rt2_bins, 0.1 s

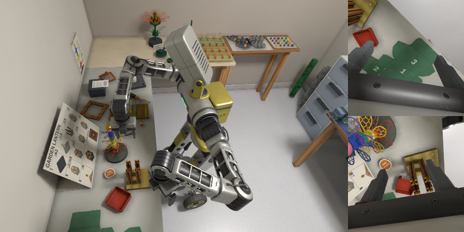R 426 56 1058, -1 0 -100, -98 21 1, 70. L 334 396 1141, 0 0 -100, -33 94 0, 110. Base. Camera 419 693 1925, -23 -61 -76, -96 29 5

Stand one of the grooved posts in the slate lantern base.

0 131 145 123 129 128 130 94 128 128 128 128 128 128 0 128 128 128
